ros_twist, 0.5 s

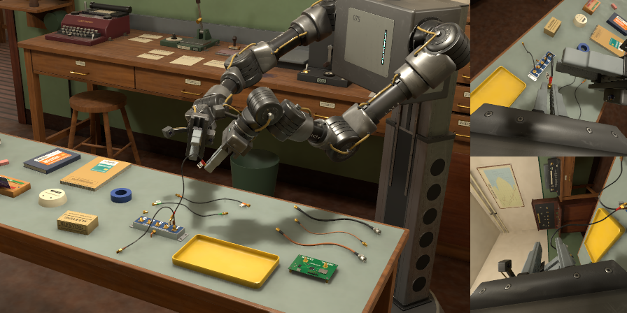R 747 126 217, 47 88 0, 12 -7 -99, 28. L 717 159 180, 56 -29 -78, -47 -89 0, 7. Camera 1331 1505 849, -42 -82 -40, -89 45 2

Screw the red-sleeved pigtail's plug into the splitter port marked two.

right_twist: {linear: {x: -0.033, y: -0.063, z: 0.000}, angular: {x: 0.00, y: 0.00, z: 0.00}}
right_gripper: {position: 0.028}
left_twist: {linear: {x: 0.000, y: 0.000, z: 0.000}, angular: {x: 0.00, y: 0.00, z: 0.00}}
left_gripper: {position: 0.005}
